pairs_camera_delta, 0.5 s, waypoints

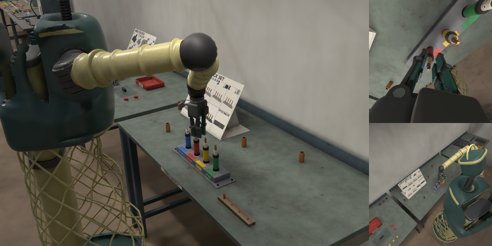R 62 39 1783, 5 90 43, -57 38 -73, 22. Base. Camera 957, -5 -90 -43

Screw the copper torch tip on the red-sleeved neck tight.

position x=+1 y=-5 z=+10 rotation rx=-3.0 ry=-52.5 rz=-24.9 | base forward=+0 left=+0 turn_left=+0.0
